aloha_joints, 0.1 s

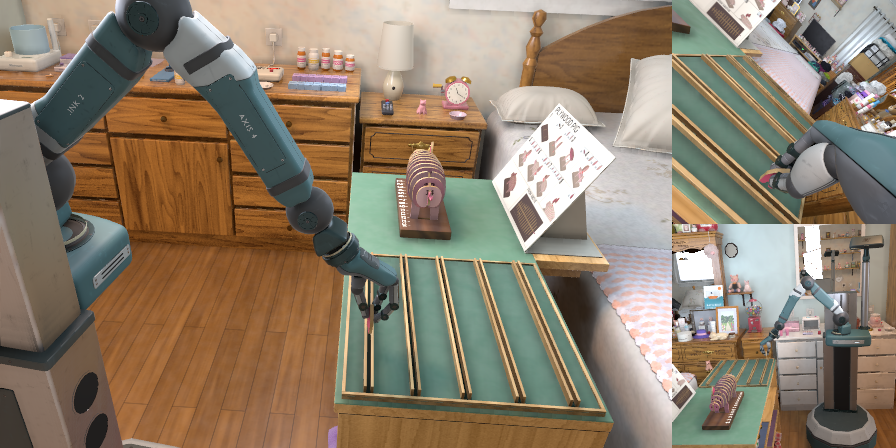R joints 82 35 115 -6 0, 151 -542 97, 0 0 -100, 14 -99 0, 1, tips 15 37 125, 22 52 126, 5 55 125. Torso joints 591. Base. Camera -626 -603 706, 86 15 -49, 19 -98 3
[1.431, 0.609, 2.001, -0.110, -0.002, 0.01, 0.015, 0.037, 0.125, 0.022, 0.052, 0.126, 0.005, 0.055, 0.125, 0.591, 0.000, 0.000, 0.000]

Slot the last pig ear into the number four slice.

[1.432, 0.495, 1.994, -0.007, -0.013, 0.00, 0.017, 0.056, 0.118, 0.020, 0.039, 0.121, 0.005, 0.050, 0.123, 0.591, 0.000, 0.000, 0.000]
